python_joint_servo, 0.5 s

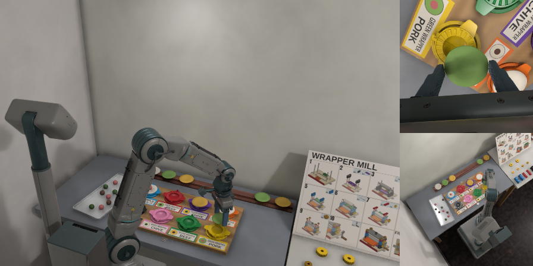R joints 38 13 -3 115 1 51 9, 381 -276 81, 0 -1 -100, 76 65 0, 70. Torso joints 481. Base. Camera -743 -559 1071, 84 29 -46, 34 -94 3
arm.servo_j([0.669, 0.232, -0.045, 2.008, 0.011, 0.896, 0.150])
arm.gripper.move(0.070)
torso.move(0.481)
base.move(0.000, 0.000, 0.000)

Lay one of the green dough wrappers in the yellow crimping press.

arm.servo_j([0.691, 0.237, -0.060, 2.119, 0.014, 0.785, 0.110])
arm.gripper.move(0.069)
